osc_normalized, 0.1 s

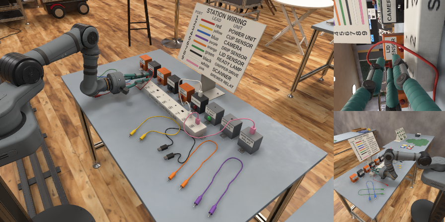R 702 210 71, 99 -1 -12, -10 -64 -76, 17. Base. Camera 178 -742 694, 45 64 -62, 82 -57 0

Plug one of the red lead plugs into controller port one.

[0.000, 0.000, -0.025, 0.007, 0.011, 0.000, 1.00, 0.000, 0.000, 0.000]
